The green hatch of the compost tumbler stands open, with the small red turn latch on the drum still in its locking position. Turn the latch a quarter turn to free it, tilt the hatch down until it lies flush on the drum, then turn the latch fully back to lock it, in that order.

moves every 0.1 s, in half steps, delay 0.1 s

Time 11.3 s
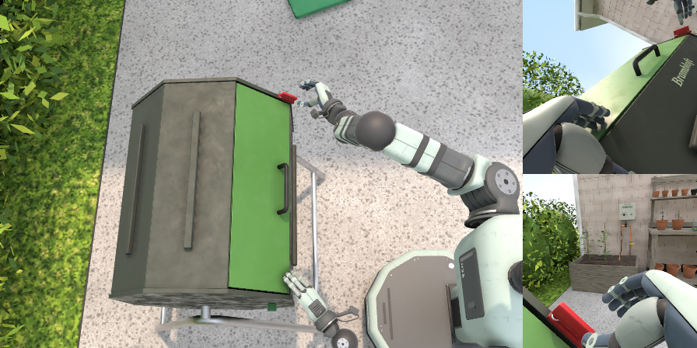C570 R504836434423558526520483596040t513513604i518565605m504565605r489566602e545754363 L495852293445561557534579448081t513510603i518410604m503410605r490409602e539799205

R494508498t500504500i500497500m500497500r500496500 Lr498504501
R484516499t500505500i500495500m500495500r500495500 Lr497505501
R475526500r500495500
R471528499t500504500i500495500m500495500r500494500
R475524498t500503500i500495500m500495500r500494500 Lr498505502
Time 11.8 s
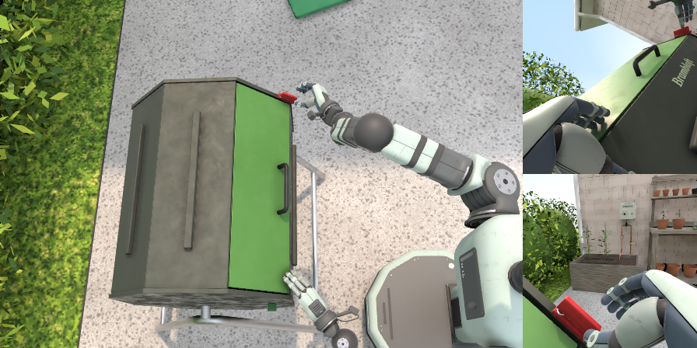C570 R500840434423559526520483596031t513517604i518561605m504561605r490561602e543760363 L495852293445561557534579448081t513510603i518410604m503410605r490409602e539799205

R484514499t500503500i500495500m500495500r500494500 Lr498505502
R492506497t500503500i500495500m500495500r500494500
Rt500503500i500495500m500495500r500494500
Rt500504500i500495500m500495500r500494500
